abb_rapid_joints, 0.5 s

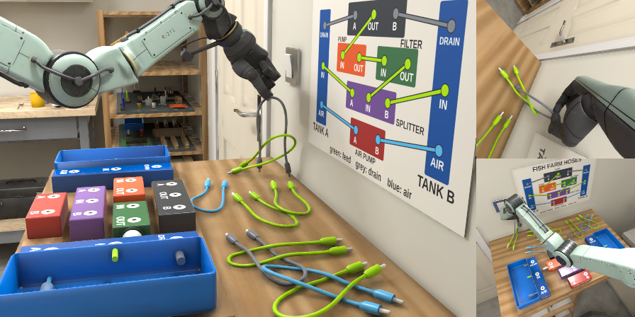R joints -27 52 68 -8 -76 -53, 825 310 203, 49 -42 -76, 47 87 -18, 0, tips 22 47 130, 25 64 132, 8 55 75, -14 52 67. Torso joints 699. Base. Camera 480 -835 371, 22 94 -25, 97 -23 0
MoveAbsJ [-26.7,52.1,67.9,-8.3,-76.3,-53.1], vmax, fine, tool0;
g_MoveTo 0.0;
Set_thumb [22.3,46.9,130.0];
Set_index [24.8,63.9,131.8];
Set_middle [8.2,54.6,75.1];
Set_ring [-13.5,51.6,67.0];
Set_torso [699.2];
Set_base [0.0,0.0,0.0];

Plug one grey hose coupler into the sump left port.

MoveAbsJ [-30.3,60.3,69.9,-18.5,-88.8,-59.2], vmax, fine, tool0;
Set_thumb [26.4,72.8,111.9];
Set_index [30.8,39.9,112.8];
Set_middle [8.2,54.2,75.2];
Set_ring [-13.5,50.8,67.5];
